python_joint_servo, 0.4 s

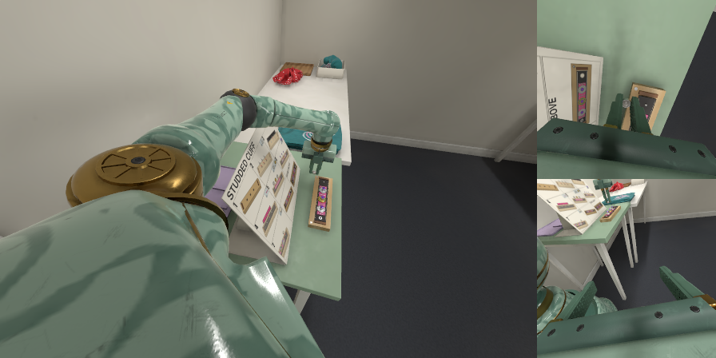R joints -39 42 11 128 -93 52 -94, 277 -215 71, 42 81 -42, 89 -45 3, 110. L joints 85 56 -98 67 110 -81 -99, 544 467 64, 5 5 -100, 70 -72 0, 14. Torso joints 331. Base. Head 60 45. Camera 110 71 570, 35 62 -70, 87 -50 0
right.servo_j([-0.686, 0.728, 0.183, 2.241, -1.620, 0.909, -1.649])
right.gripper.move(0.110)
left.servo_j([1.491, 0.969, -1.713, 1.167, 1.922, -1.418, -1.735])
left.gripper.move(0.014)
torso.move(0.331)
base.move(0.000, 0.000, 0.000)
head.move(1.048, 0.779)

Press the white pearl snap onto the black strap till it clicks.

right.servo_j([-0.684, 0.728, 0.183, 2.238, -1.619, 0.910, -1.650])
left.servo_j([1.494, 0.940, -1.714, 1.135, 1.953, -1.431, -1.740])
left.gripper.move(0.000)
